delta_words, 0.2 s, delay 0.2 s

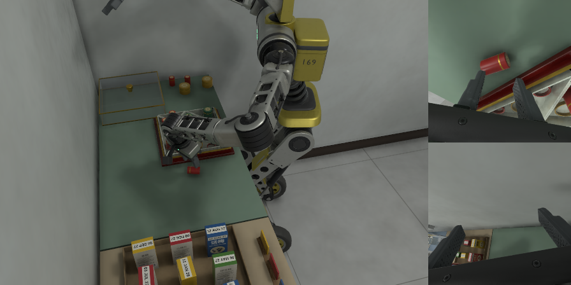R -317 449 1085, -56 50 -66, -47 47 75, 110. L -84 904 875, 20 96 21, -74 0 67, 43. Base. Camera 1720, 0 68 73, 100 0 0

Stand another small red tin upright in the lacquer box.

R right 0 L left 2 up 1 tipaway 5 cw 16 tipright 6 B500500500
